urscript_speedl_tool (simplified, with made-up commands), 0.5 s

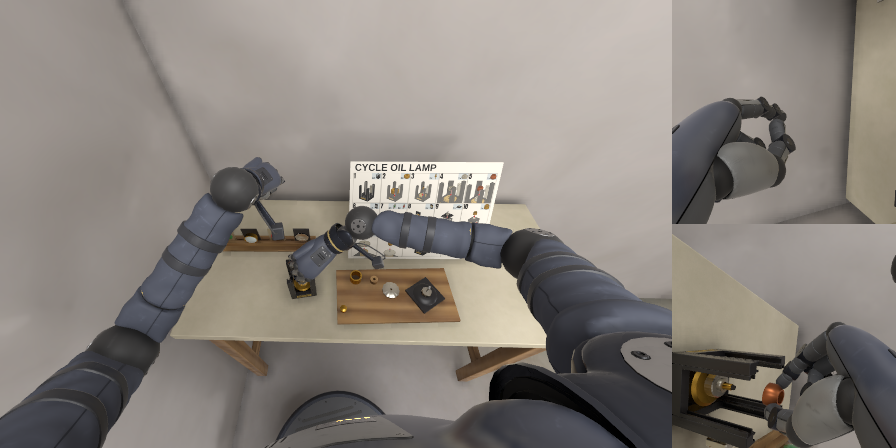R -93 594 335, -50 77 38, -58 3 -81, 7, tips 15 32 124, 15 64 125, 7 44 67, -10 42 59, -21 41 54. L -195 446 463, -53 75 40, -61 0 -80, 0, tips 32 -78 95, 28 -109 121, 5 -40 64, -10 -38 59, -22 -37 55. Camera 708, 0 78 63, 100 0 0

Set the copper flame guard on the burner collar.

right: speedl(in_tool([0.046, 0.001, 0.053, 0.05, -0.01, -0.02]), a=5)
right: rq_move(255)
right: set_thumb([0.000, 0.000, 0.000])
right: set_index([0.000, 0.000, 0.000])
right: set_middle([0.000, 0.000, 0.000])
right: set_ring([0.000, 0.000, 0.000])
right: set_little([0.000, 0.000, 0.000])
left: speedl(in_tool([0.000, 0.000, 0.000, 0.00, 0.00, 0.00]), a=5)
left: rq_move(255)
left: set_thumb([0.000, 0.000, 0.000])
left: set_index([0.000, 0.000, 0.000])
left: set_middle([0.000, 0.000, 0.000])
left: set_ring([0.000, 0.000, 0.000])
left: set_little([0.000, 0.000, 0.000])
